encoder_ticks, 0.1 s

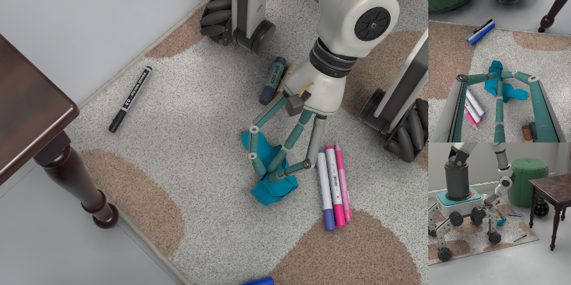R joints 52 5 -133 60 -14 -67 -100, 397 38 62, 58 0 -81, -41 -86 -29, 11, tips 0 -12 199, 10 5 200, -10 6 200. Torso joints 31. Base. Camera 662 149 916, -27 -23 -93, -60 80 -2
2645,2100,535,2731,1886,1287,910,11,0,-12,199,10,5,200,-10,6,200,31,0,0,2048

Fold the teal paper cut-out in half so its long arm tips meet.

2627,2086,530,2683,1875,1298,932,11,0,-12,200,10,6,200,-11,6,200,31,0,0,2048
